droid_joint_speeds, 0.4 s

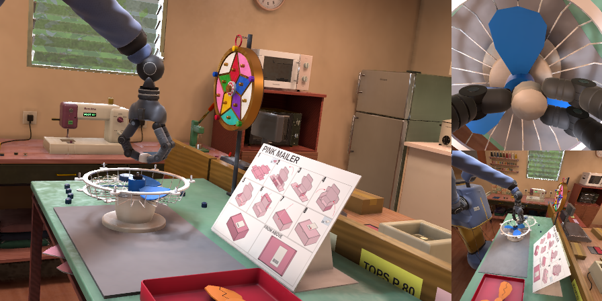R joints 144 19 -133 110 -53 39 -159, 703 -79 1049, 1 0 -100, 90 -44 1, 26, tips 0 -25 158, 15 24 160, -15 24 160. Torso joints 532. Base. Camera 639 -1498 1333, 20 97 -16, 98 -19 10

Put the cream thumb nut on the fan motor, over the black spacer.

[0.01, 0.05, -0.03, 0.12, 0.03, -0.07, -0.14, 0.92, 0.000, 0.000, 0.000, 0.000, 0.000, 0.000, 0.000, 0.000, 0.000, 0.000, 0.000, 0.000, 0.002]
